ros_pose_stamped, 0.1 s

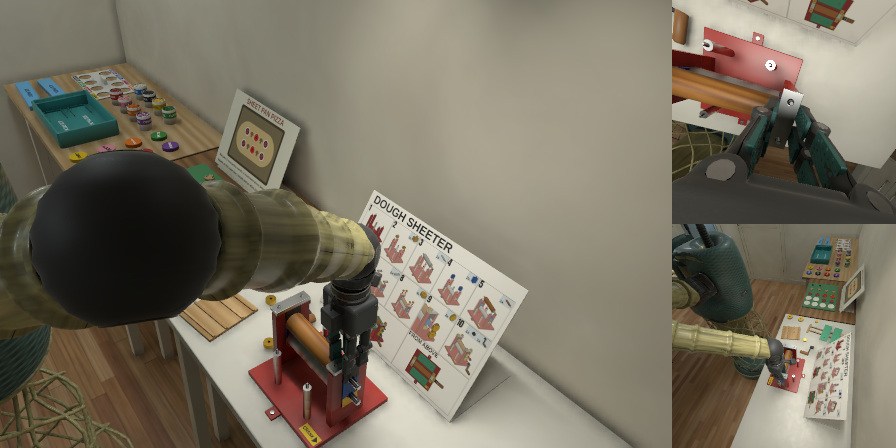R 655 -322 184, 3 0 -100, 22 -98 1, 23. Base. Camera 342 -882 913, 36 73 -58, 91 -42 3
pose: {position: {x: 0.6547, y: -0.3223, z: 0.1838}, orientation: {x: 0.994, y: 0.112, z: 0.015, w: 0.003}}
gripper: {position: 0.0235}
base: {forward: 0.0000, left: 0.0000, turn_left: 0.000}

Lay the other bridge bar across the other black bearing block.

pose: {position: {x: 0.6549, y: -0.3230, z: 0.1794}, orientation: {x: 0.994, y: 0.112, z: 0.015, w: 0.003}}
gripper: {position: 0.0103}
